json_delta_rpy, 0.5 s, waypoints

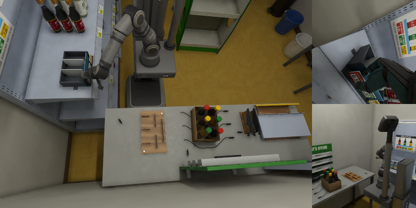R 258 -383 174, -37 -2 -93, -10 -99 6, 6, tips 13 26 104, 13 54 106, 5 37 63. Base. Camera 782 -100 1098, -34 11 -93, 7 99 9

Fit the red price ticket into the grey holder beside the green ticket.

{"arm": {"position": {"x": -0.2, "y": -2.1, "z": 47.4}, "rotation": {"roll": 0.1, "pitch": 0.0, "yaw": -0.1}, "thumb": {"thumb_x": -0.3, "thumb_y": -0.6, "thumb_z": -0.1}, "index": {"index_x": -0.7, "index_y": -0.8, "index_z": -0.1}, "middle": {"middle_x": 0.0, "middle_y": -0.1, "middle_z": 0.0}}, "base": {"forward": 0.0, "left": -0.1, "turn_left": 0.0}}
